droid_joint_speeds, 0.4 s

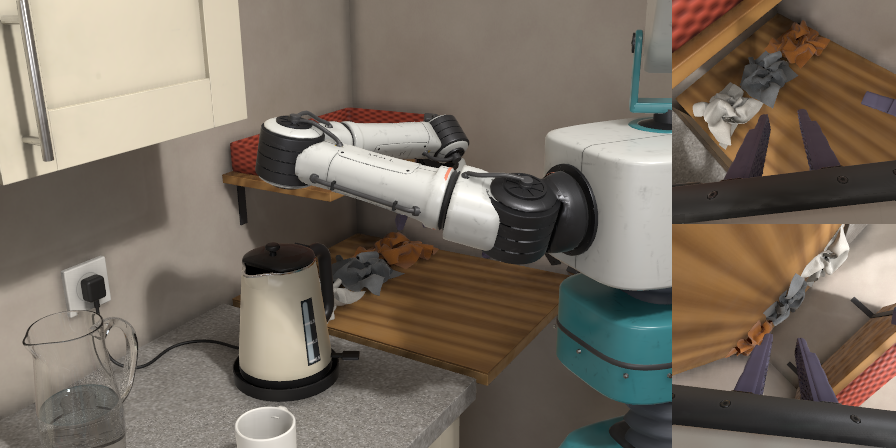R joints 13 16 -28 116 25 -46 55, 548 -5 112, 74 59 -31, -14 59 80, 31. L joints 110 51 -105 128 -121 70 78, 517 166 200, 66 -8 -74, -12 -99 0, 39. Torso joints 404. Base. Camera -736 741 672, 90 -30 -33, -33 -94 -4

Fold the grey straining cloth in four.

[0.46, 0.08, -0.28, -0.27, 0.07, -0.18, -0.39, 0.76, -0.17, -0.07, -0.07, -0.05, -0.25, 0.02, 0.20, 0.70, 0.000, 0.000, 0.000, 0.000]
